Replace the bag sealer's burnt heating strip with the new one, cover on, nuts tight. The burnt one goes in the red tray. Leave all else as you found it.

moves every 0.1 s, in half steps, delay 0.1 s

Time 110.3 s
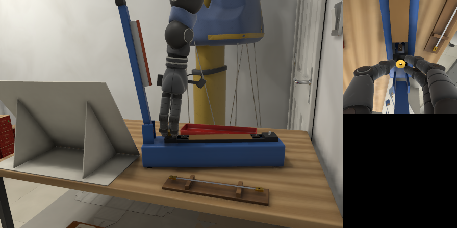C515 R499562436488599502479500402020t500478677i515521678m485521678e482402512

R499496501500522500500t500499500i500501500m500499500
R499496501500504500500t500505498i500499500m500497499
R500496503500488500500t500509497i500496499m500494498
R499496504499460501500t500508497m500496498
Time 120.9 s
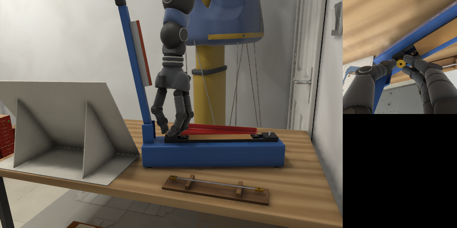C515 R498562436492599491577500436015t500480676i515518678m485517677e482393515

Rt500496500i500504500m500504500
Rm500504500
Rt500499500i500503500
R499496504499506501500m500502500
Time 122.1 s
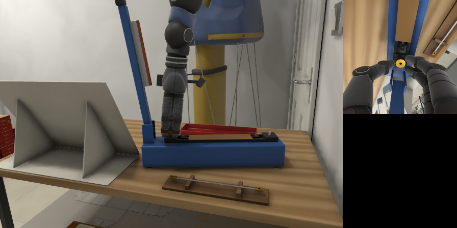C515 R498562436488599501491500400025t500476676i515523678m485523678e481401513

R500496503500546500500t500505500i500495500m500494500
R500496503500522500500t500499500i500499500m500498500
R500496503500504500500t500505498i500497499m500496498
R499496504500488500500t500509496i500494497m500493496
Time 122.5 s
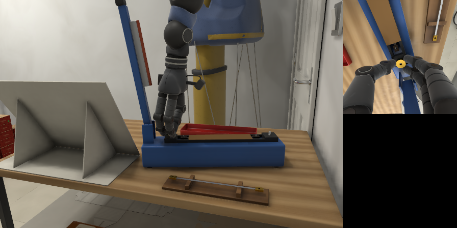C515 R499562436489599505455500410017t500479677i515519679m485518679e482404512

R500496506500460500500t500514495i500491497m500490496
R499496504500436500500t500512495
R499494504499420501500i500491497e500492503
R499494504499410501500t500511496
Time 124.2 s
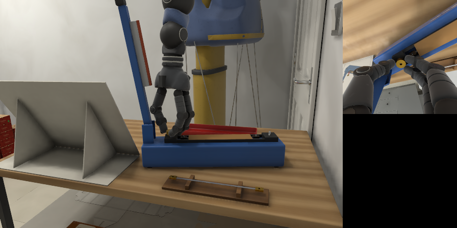C515 R498562436492599490577500437023t500476676i515522678m485522678e482392515

hold
Rt500499500
hold
R500496503500506500500
R500496503500536500500
R503496503500568500500
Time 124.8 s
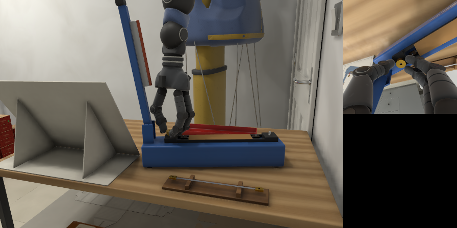C515 R498562436492599491574500433025t500475676i515523678m485523678e482393515

R503496503500586500500
R501496501500592500500
R501496501499594501500
R504498501499594501500t500504500i500496500m500496500
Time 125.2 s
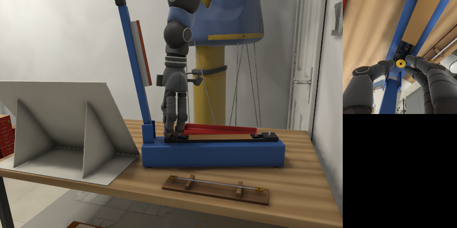C515 R498562436488599498518500402025t500475676i515523678m485523678e481398514

R501496501500586500500i500495500m500495500
R501498501500572500500t500504500m500495500
R500496503500548500500t500504500i500495500m500495500
R500496503500524500500t500499500i500495500m500495500
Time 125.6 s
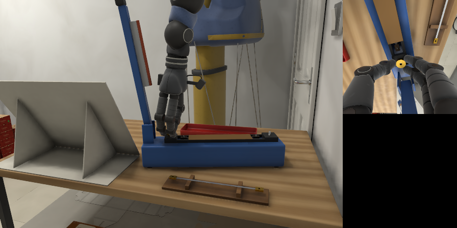C515 R499562436489599505460500408017t500479676i515519678m485519678e482403512

R500496503500504500500t500501500i500499500m500499500
R500496503500486500500t500505498i500497498m500497498
R500496506500460500500t500510496i500494497m500494497
R500496506500436500500t500509497
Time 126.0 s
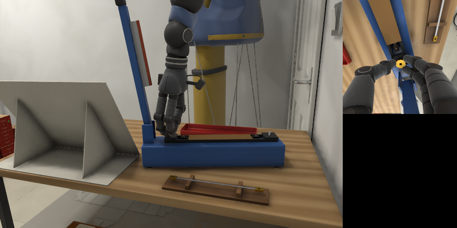C515 R499562436488599505462500408015t500480676i515518678m485517678e482404512

R499496504500418500500i500493498e497494503
R497496506500410500500t500509497i500493498m500493498
R496494504500406500500t500510496i500491497m500492497
R496496504500408500500m500492497
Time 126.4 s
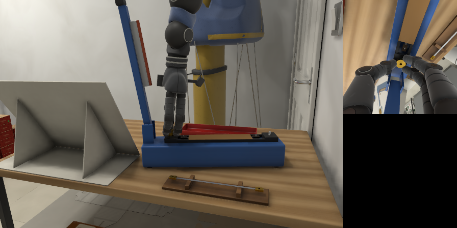C515 R498562436488599497523500403013t500481676i515517678m485516678e481400513

R497496503500416500500t500511496i500491497m500491497
R497494503500428500500t500508497i500493498m500493498
R499496504500452500500t500503499i500498499m500498499
R499496504500476500500t500499500i500501500m500501500
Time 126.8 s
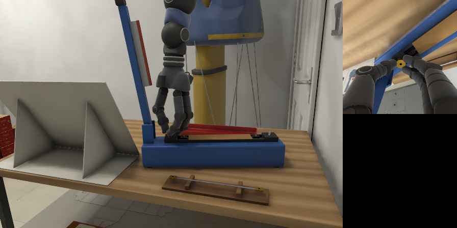C515 R498562436491599491573500432013t500481676i515517678m485516678e481394515

R500496503499492499500t500498500i500502500m500502500
R500496503t500497500i500503500m500503500
R500496503500500500500t500497500i500504500m500504500
hold
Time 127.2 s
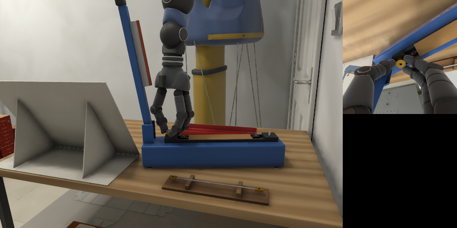C515 R498562436492599490577500437018t500478676i515519678m485519678e481393515

Rm500503500
R499496504499506501500t500499500i500502500
R500496503500536500500m500502500
R503496503499568499500
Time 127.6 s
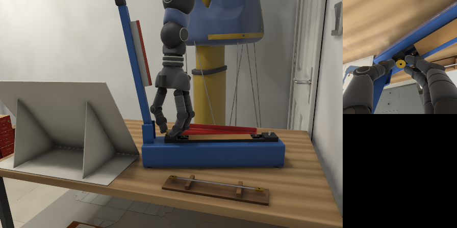C515 R498562436491599491574500433023t500476676i515522678m485522678e481393515

R504496501499586499500t500499500
R501498501500594500500
R501498501500596500500
R501496501500594500500t500504500i500496500m500496500
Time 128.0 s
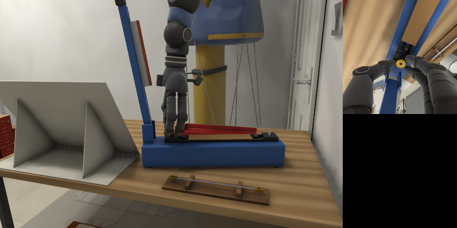C515 R498562436488599498518500402025t500475676i515523678m485523678e481398514

R503496500500584500500
R503498503500572500500t500504500i500496500m500496500
R500496503500548500500t500501500i500495500m500495500
R499496501499524501500i500501500m500501500
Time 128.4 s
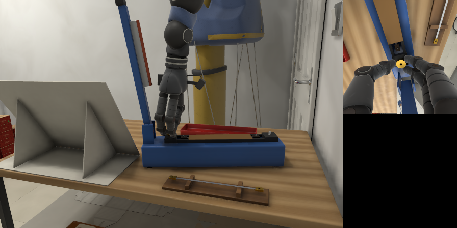C515 R499562436489599505460500409018t500479676i515520678m485520678e481403512

R500496503499504501500t500505498i500497499m500497499
R501496504500486500500t500509497i500496498m500496498
R499496504500460500500t500506498i500497499m500497499
R499496504500436500500t500506498i500495498m500496498
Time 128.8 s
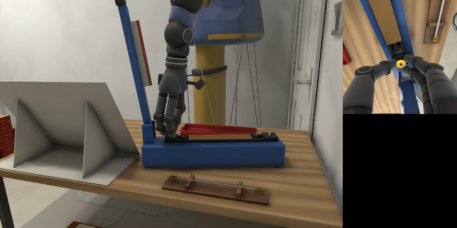C515 R499562436488599504462500407016t500480676i515519678m485518678e482404512

R499496504500418500500t500507497m500495498
R499496504500410500500t500508497i500493498e500488503
R497496503500406500500t500509497m500494498
R497496503500408500500t500510496i500492497m500493498
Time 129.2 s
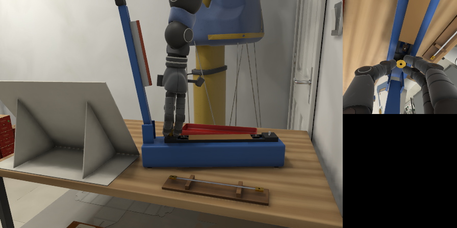C515 R498562436488599497523500403015t500480676i515519677m485518677e481399513

R497494503500416500500t500511496i500492497
R497496503500428500500t500508497i500494498m500495498
R499496504500452500500t500503499i500498499m500498499
R500494503500476500500t500499500i500501500m500501500
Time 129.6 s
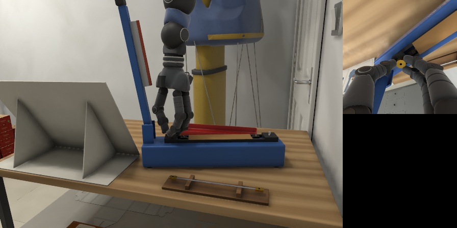C515 R498562436492599491573500432015t500480676i515518677m485517677e482394515

R500496503500492500500t500498500i500502500m500502500
Rt500497500i500503500m500503500
Ri500502500
hold
Ri500501500m500502500
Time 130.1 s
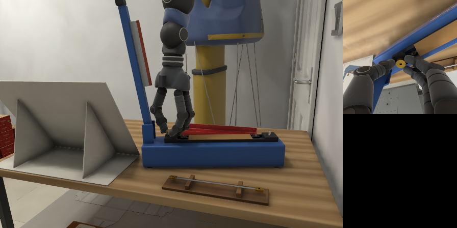C515 R498562436492599490577500437022t500476676i515521678m485521677e482393515

Rt500499500i500502500
hold
Rm500501500
Rm500501501
hold
R500496503500506500500
R500496503500536500500
R501496504499568499500
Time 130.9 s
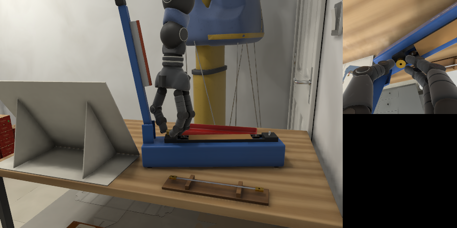C515 R498562436492599491576500435025t500476676i515523678m485523678e482393515

R503496503499586499500
R503496500500592500500
R503498500500594500500
R503498503500594500500t500503501i500497501m500495500
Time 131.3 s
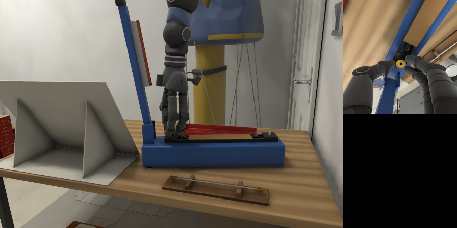C515 R498562436489599496527499404025t500476676i515523678m485523678e481398514

R501496501500586500500t500504501i500496501m500494500
R501496501500572500500t500504500i500496500
R500496503500548500500t500506500i500494500m500494500
R500496503499524501500t500506500i500494500m500499500
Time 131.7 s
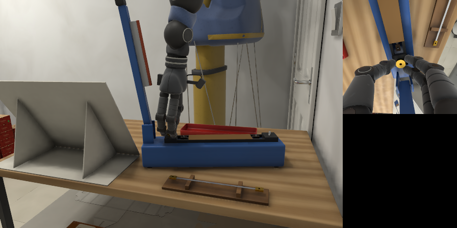C515 R499562436489599504464500407018t500479677i515520678m485519678e481403512

R500496503499504501500t500501499i500499499m500498499
R500496503500486500500t500505497i500496498m500495498
R499498504500460500500t500510495i500493496m500491496
R499496504500436500500t500513495i500490496m500490496e501502499
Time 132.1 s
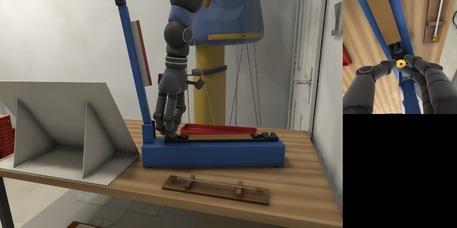C515 R499562436489599505458499409015t500480677i515519678m485517678e482403512

R499494504501418501500t500511496i500492497m500492497
R499494504501410501500t500512495m500491497
R499494504500406500500
R497496503500408500500
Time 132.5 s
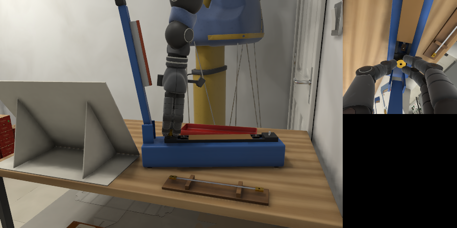C515 R498562436487599498514500401012t500481676i515517677m485516678e481400513

R497494503500416500500
R497494503500428500500t500509497i500494498m500494498
R499496504500452500500t500503499i500498499m500498499
R500494503500476500500t500499500i500501500m500501500
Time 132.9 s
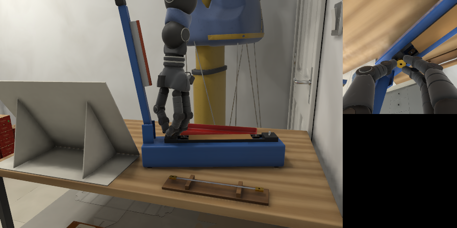C515 R498562436491599491570500429012t500481676i515517677m485516678e482394515

Rt500498500i500502500m500502500
R500496503499498499500t500497500i500503500m500503500
Rt500497500i500504500m500504500
hold
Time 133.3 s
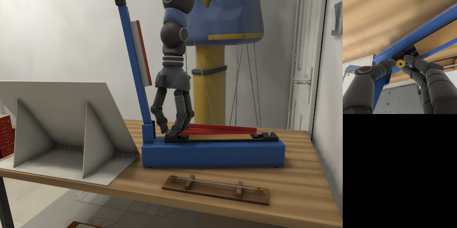C515 R498562436492599490578500437017t500479677i515519677m485518678e482392515

Rm500504500
R500498503500506500500t500499500
R500498503500536500500t500499500
R501496504500570500500t500499500i500501500
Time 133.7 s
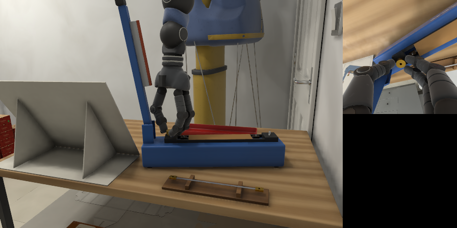C515 R498562436492599490577500436023t500476677i515522678m485522678e482392515

R503496503500588500500
R504496501500592500500
R501498501500594500500
R501496501500594500500t500504500i500497500m500496500
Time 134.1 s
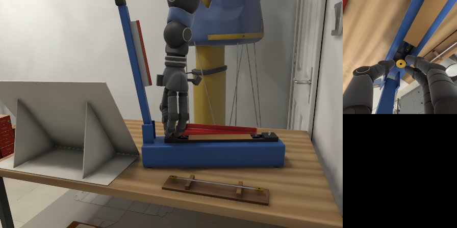C515 R498562436488599497527500404025t500476677i515523678m485523678e481398514

R501496501500586500500t500505500i500496500m500495500
R501498501499572501500t500505500m500495500
R501496501499548501500t500502500i500496500m500495500
R500496503500524500500t500499500i500496501m500499500
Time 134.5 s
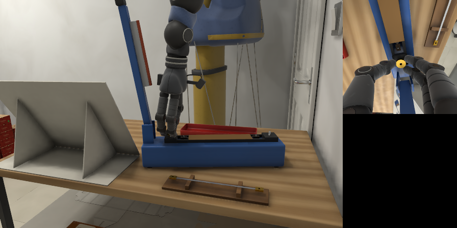C515 R499562436488599504464500407018t500479677i515520678m485519678e481403512

R500496503500502500500t500502499i500501500
R500496503500486500500t500507498i500498499m500497499
R499496504500460500500t500511496i500495497m500494497
R499496504500436500500m500493498
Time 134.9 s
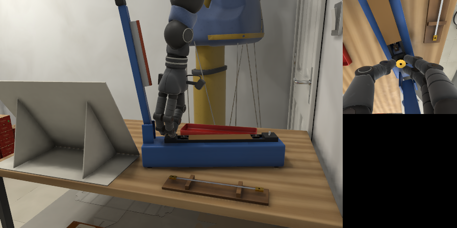C515 R499562436489599505458500409016t500480677i515519678m485518678e482404512

R499496504500418500500i500494498m500493498e499496501
R499496504500410500500t500510496i500493498m500493498
R497496503500406500500t500511496m500492497
R497496503500408500500t500512496i500492498
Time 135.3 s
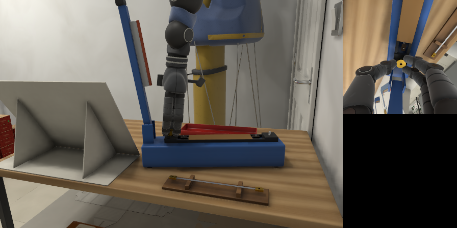C515 R498562436488599498514500401014t500481676i515518677m485517678e481400514

R497496503500416500500
R497496503500428500500t500509497i500494498m500494498
R500496503500452500500t500503499i500498499m500498499
R500496503500476500500t500499500i500501500m500501500
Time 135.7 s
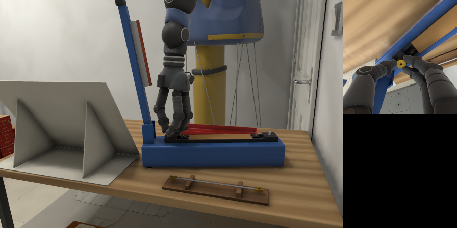C515 R498562436491599491570500429013t500481676i515518678m485516678e481394515

Rt500498500i500502500m500502500
R500496503500498500500t500497500i500504500m500504500
Rt500497500
Rt500498499m500503500
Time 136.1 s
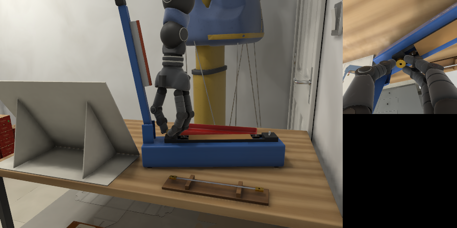C515 R498562436492599491578500437018t500478677i515520678m485518678e481393515

Rm500503500
Rt500499500
Ri500501500m500502500
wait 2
R501496504499536499500
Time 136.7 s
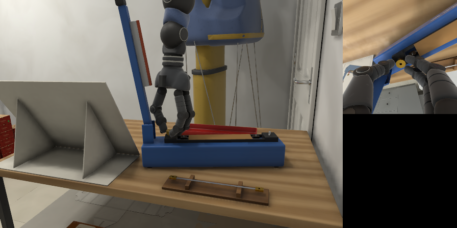C515 R498562436492599491578500437025t500476677i515523678m485523678e481393515

R501496504499572499500
R503498503499590499500
R503498503500594500500
R503498500500594500500
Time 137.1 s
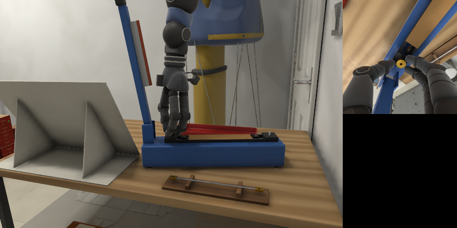C515 R498562436489599495535499406025t500476677i515523678m485523678e481396514

R503496500500594500500t500504500i500497500m500496500
R501496501500586500500t500505500i500496500
R501496501500572500500t500505500m500496500
R500496503500546500500t500505500i500496500m500496500
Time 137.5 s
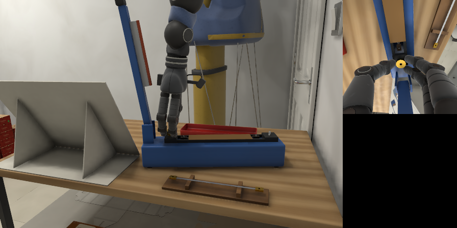C515 R498562436488599503476500403020t500478677i515521678m485521678e481402513

R500496503499522501500t500499500i500501500m500496500
R500496503499504501500t500501499i500501500m500500501
R500498503500488500500t500506498i500497499m500497499
R499498504500460500500t500511496i500492498m500494497
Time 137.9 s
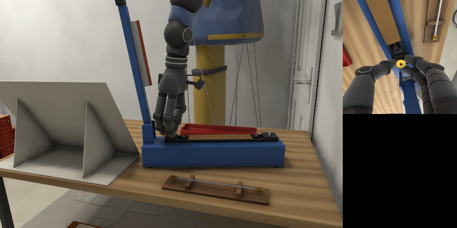C515 R499562436489599505456499410018t500479677i515521678m485519679e481404512

R499496504500436500500t500508497i500494498m500495497
R497496503500418500500t500508497i500495498m500495498
R497496503500410500500t500509497i500495498m500494498
R497494503500406500500t500510496i500494498e500488503
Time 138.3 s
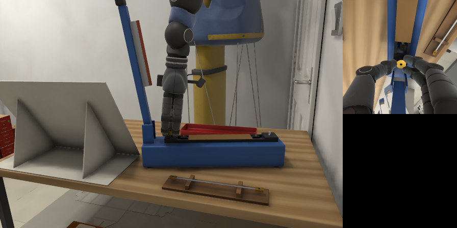C515 R498562436488599500497500400014t500482676i515518677m485517677e481400513

R497494503500408500500t500511496i500493498m500493498
R497494503499416501500t500512495m500492497
R497496503499428501500t500509497i500494498m500494498
R500496503500452500500t500503499i500498499m500498499
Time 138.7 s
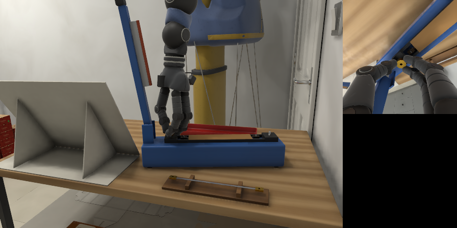C515 R498562436490599492566500425013t500482676i515518677m485517677e481395515

R500494503500476500500t500499500i500501500m500501500
Rt500498500i500502500m500502500
R500496503500498500500t500497500i500504500m500504500
Rt500497500
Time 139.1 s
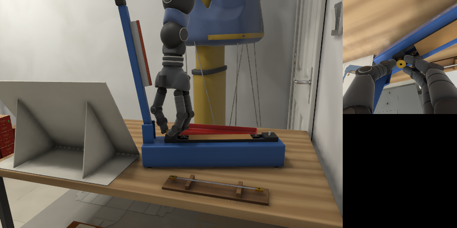C515 R498562436492599490578500437017t500480677i515520677m485519678e481393515

hold
Rt500498500m500502500
R500496503500506500500t500498500
R500496503499536499500
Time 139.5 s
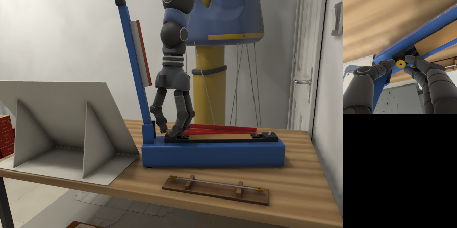C515 R498562436492599490577500437023t500477677i515522677m485522678e481393515

R501498504499570499500i500501501
R503498503500588500500m500501501
R504496501500594500500
R503496500500594500500m500501500
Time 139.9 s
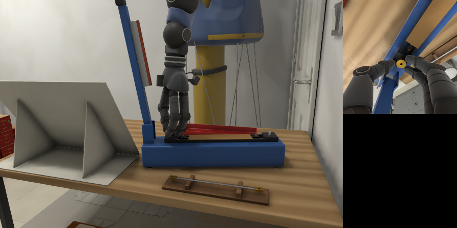C515 R498562436488599495535500406025t500475677i515524678m485523678e481396514

R503496500500592500500t500504500i500495500m500495500
R501496501499584499500t500505500i500494500m500494500
R501498501500572500500t500505500
R500496503500548500500t500502500i500494500m500494500
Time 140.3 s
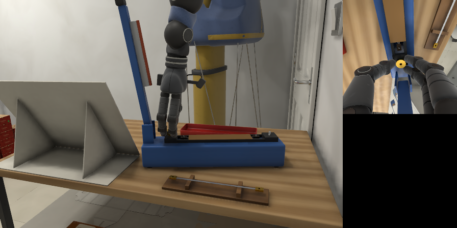C515 R498562436489599503470500405018t500479677i515520678m485519678e481402513

R500496503499524501500t500500499i500499500m500498500
R500496503499504501500t500505498i500496498m500496498
R499498504500488500500t500509496i500494497m500494497
R499496504500460500500t500510497
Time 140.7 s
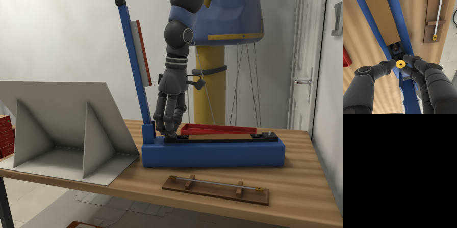C515 R499562436489599505456499410015t500480676i515517678m485517678e481404512

R499496504500434500500i500494498m500494498
R497496506500418500500t500510497i500493498m500493498
R497494506500410500500t500511496i500492497m500492497e500488503
R497496503501406501500t500511496i500491497m500491497
